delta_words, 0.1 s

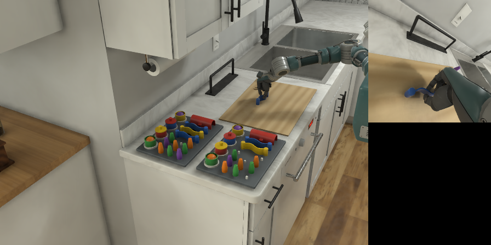R 353 918 1749, 0 100 0, -41 0 91, 2, tips 15 34 123, 16 58 124, 7 44 73, -10 40 65, -21 39 59. Base. Camera 955, -3 52 86, 100 5 0

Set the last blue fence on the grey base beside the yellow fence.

R right 0 open 1t500498501i500503501m500501501r500500501l500500501
